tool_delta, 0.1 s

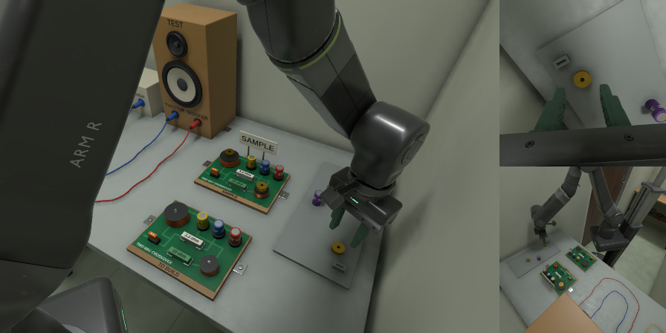R 206 436 316, 0 100 0, -60 0 80, 40. Base. Camera 1310, 3 66 75, 100 -5 0

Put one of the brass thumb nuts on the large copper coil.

R500500504 B500500500
